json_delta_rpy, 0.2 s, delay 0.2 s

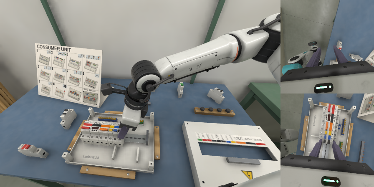R 392 -32 79, 12 29 -95, 92 -39 0, 44. L 360 353 163, 0 0 -100, 100 -2 0, 55. Base. Camera 149 -25 473, 71 -23 -66, -30 -95 0

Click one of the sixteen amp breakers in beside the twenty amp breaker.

{"right": {"position": {"x": 0.0, "y": 0.0, "z": -1.6}, "grip": 0.27}}
